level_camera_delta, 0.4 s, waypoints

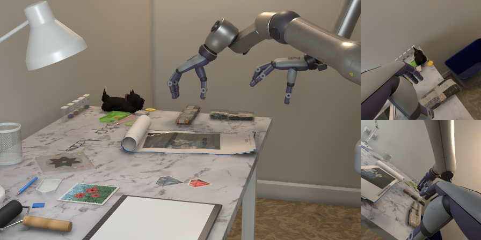R 298 433 1941, -44 90 9, -88 -44 18, 106, tips 16 -12 136, 28 115 137, 6 116 138, -18 116 134. L 31 461 2018, 0 100 0, 98 0 -22, 76, tips 17 -5 137, 27 -97 138, 6 -98 138, -16 -98 134. Camera 1284, 0 26 96, 100 0 0

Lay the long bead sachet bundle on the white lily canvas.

R500500500i500500500m500500500r500500500 L500515501500500500499t500499500i500501500m500500500r500501500
